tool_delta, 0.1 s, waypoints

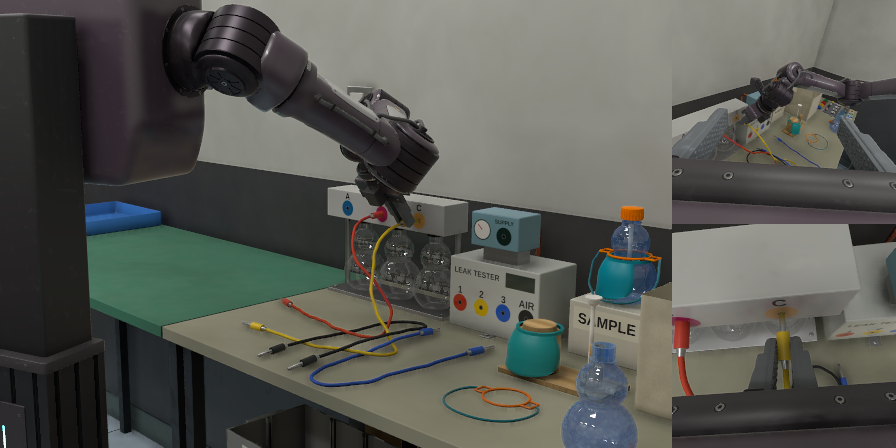R 137 316 1746, 45 80 40, 67 0 -74, 12. L -281 44 1778, 95 7 -32, -30 -13 -94, 110. Base. Camera 522, 0 18 98, 100 0 0

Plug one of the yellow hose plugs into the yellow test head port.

R511499508502500499488 L500502501500500500500 B501500500
